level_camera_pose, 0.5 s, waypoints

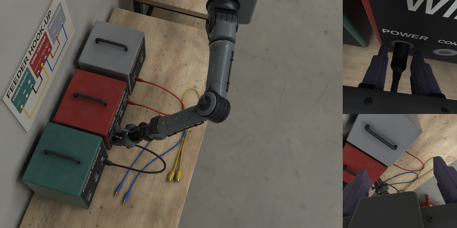R -177 1361 1209, -3 99 -13, 85 9 52, 94. L -203 1828 699, -65 75 13, 26 6 96, 34. Base. Camera 1913, 2 91 41, 100 -2 0
R456840552497599487585509552094 L449957425435575513526506596034 B500500500

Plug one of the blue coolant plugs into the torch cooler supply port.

L454953423434574512524505597034
